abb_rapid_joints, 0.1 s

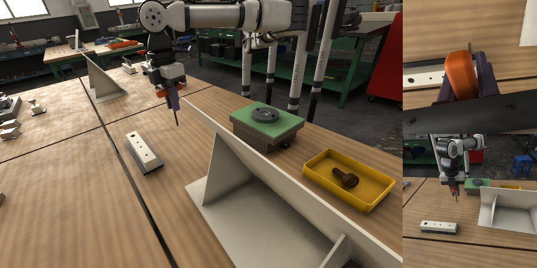R joints -55 106 85 84 -105 -97 -29, 791 115 189, 0 1 -100, 2 100 1, 17. Torso joints 628. Base. Camera 1045 574 429, -49 -66 -56, -75 65 -11
MoveAbsJ [-55.3,106.3,85.0,84.0,-105.2,-96.7,-29.0], vmax, fine, tool0;
g_MoveTo 16.8;
Set_torso [628.1];
Set_base [0.0,0.0,0.0];

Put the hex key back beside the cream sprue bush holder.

MoveAbsJ [-45.0,104.8,87.7,70.9,-102.4,-96.8,-22.6], vmax, fine, tool0;
g_MoveTo 0.0;
Set_base [-0.1,0.1,0.0];
